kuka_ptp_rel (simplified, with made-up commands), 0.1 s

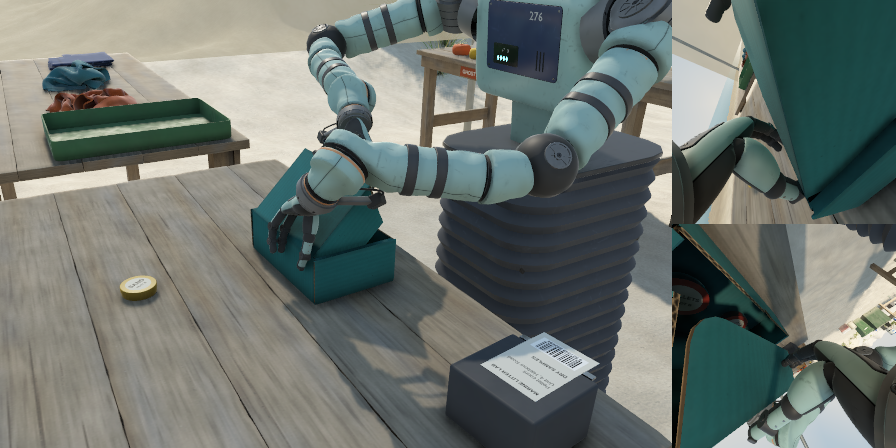R joints 65 47 -75 111 36 -22 -63, 492 31 166, 85 50 -14, -50 71 -49, 81, tips 13 -11 103, 17 80 106, 3 90 105. L joints 54 20 -25 60 86 -79 -45, 614 89 66, 26 3 -97, -11 99 0, 56, tips 13 -5 104, 18 -73 105, 3 -74 105. Torso joints 274. Base. Camera 951 876 505, -43 -80 -41, -88 47 1

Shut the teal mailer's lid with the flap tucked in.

R: PTP_REL {A1 3.00, A2 -0.40, A3 -3.51, A4 -1.47, A5 4.47, A6 1.54, A7 0.32}
L: GRIP(56.1)
